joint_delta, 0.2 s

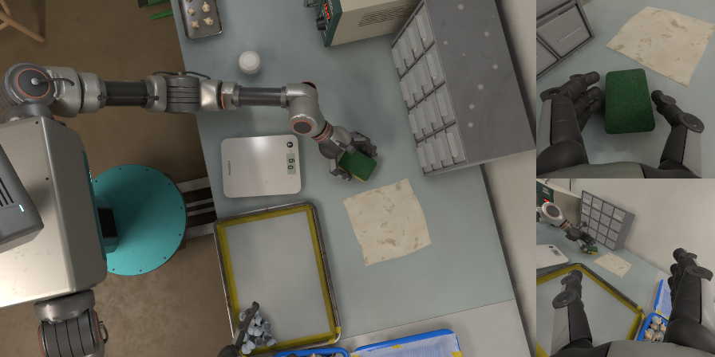R joints -19 36 39 129 -90 46 -149, 472 -377 999, 90 44 -7, 42 -80 44, 126, tips 0 -75 145, 23 74 147, 0 74 147, -23 74 147. L joints 48 0 -21 53 -134 51 -137, 801 -21 785, 58 -57 -58, -77 -63 -14, 75, tips 0 48 145, 23 -44 147, 0 -44 147, -23 -44 147. Torso joints 579. Camera 518 -127 2104, 2 9 -100, 98 -22 0

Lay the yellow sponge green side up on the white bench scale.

R500500500500501500499500 L500497499492500492496484t500494500i500511500m500511500r500511500
